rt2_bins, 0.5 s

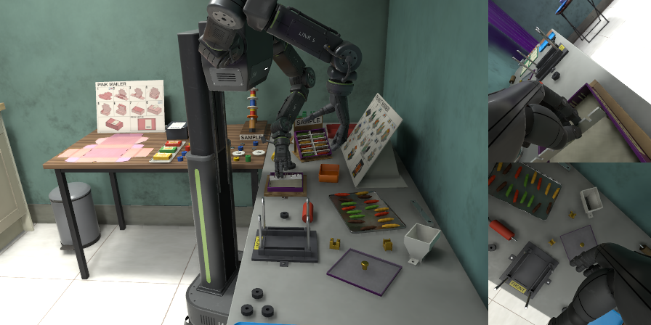R 421 -360 376, -70 -12 -71, 70 13 -71, 81, tips 13 -10 103, 18 89 104, 3 90 105, -11 90 102, -24 88 86. L 171 46 50, 9 -12 -99, -26 96 -13, 0, tips 13 -35 104, 21 -44 105, 4 -44 105, -8 -36 47, -18 -35 43. Base. Camera 649 -1371 716, -38 85 -37, 92 38 -6

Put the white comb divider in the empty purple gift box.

0 128 128 128 128 128 128 0 128 128 128 128 128 128 128 128 128 128 128 128 128 128 128 128 128 121 126 135 128 255 128 128 128 128 128 128 128 128 128 128 128 128 128 128 128 128 128 128
